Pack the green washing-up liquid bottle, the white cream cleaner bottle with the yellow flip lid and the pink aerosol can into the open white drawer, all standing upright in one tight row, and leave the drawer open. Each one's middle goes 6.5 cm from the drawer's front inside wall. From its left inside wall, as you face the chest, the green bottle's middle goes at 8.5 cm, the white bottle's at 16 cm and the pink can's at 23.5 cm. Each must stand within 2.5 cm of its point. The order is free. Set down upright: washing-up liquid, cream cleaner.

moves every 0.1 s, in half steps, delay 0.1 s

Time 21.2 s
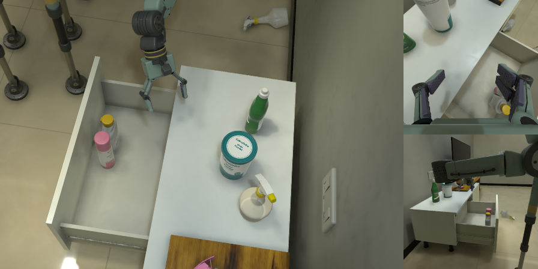C562 R500807437528582450413499450104e503757556

R598454501503464501500
R598454501502464499500
R602454501502462499500
R602454501502464499500
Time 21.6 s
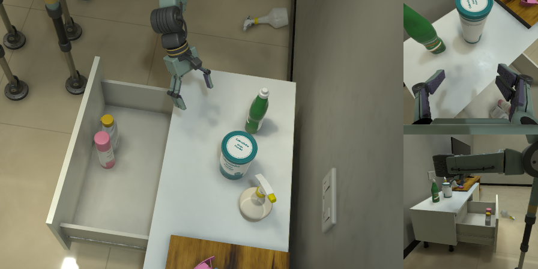C562 R521797438539583460430499429104e502751551

R600454502502466499500
R602454501502470499500
R602456501500472500500
R594460502500476500500
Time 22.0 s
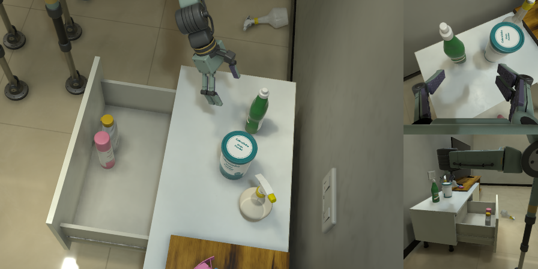C562 R543787438547584472449500414104e499745543

R587462501501480497500
R565472501501488497500
R539484501501494497500
R519494499
